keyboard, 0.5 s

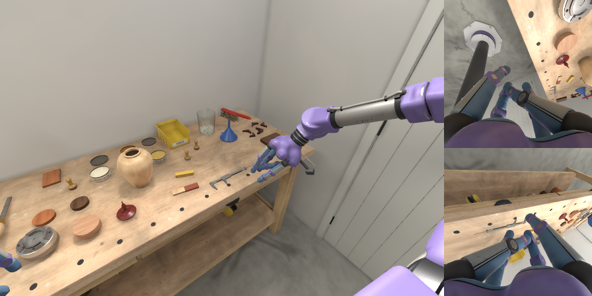R 164 524 578, -54 84 2, -83 -54 10, 0, tips 0 27 161, 32 5 190, -1 35 190, -32 3 190. L -477 449 170, 32 93 20, -78 14 61, 0, tips 0 -26 163, 32 -5 189, -1 -35 190, -32 -4 190. Camera 667, 0 57 82, 100 0 0

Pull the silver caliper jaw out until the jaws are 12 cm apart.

R> w1 L> d27 f14 w28 k5 q14 l13
